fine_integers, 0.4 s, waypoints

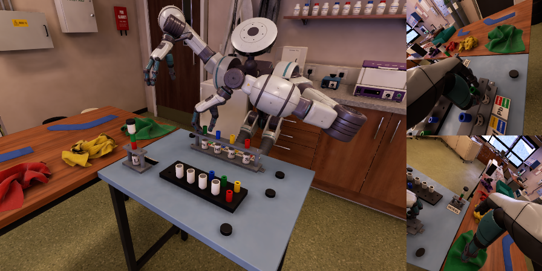R 658 -218 1151, 0 0 -100, 100 0 0, 119, tips 21 -14 152, 30 130 154, 6 130 155. L 653 27 964, -2 -1 -100, -71 71 1, 22, tips 21 -36 153, 34 -79 155, 8 -78 154. Camera 1387 544 1374, -73 -52 -45, -59 81 1
65833,-21806,115141,22211,22212,10,11900,2126,-1355,15192,2996,12957,15361,572,13025,15452,65312,2708,96438,11939,-28772,29,2219,2144,-3579,15304,3394,-7910,15485,825,-7766,15388

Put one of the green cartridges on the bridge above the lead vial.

65844,-21793,115133,22214,22210,13,11900,2125,-1353,15192,2996,12954,15362,572,13023,15453,64863,3173,100485,11990,-28880,20,3145,2142,-3161,15316,3390,-8426,15442,875,-8466,15447
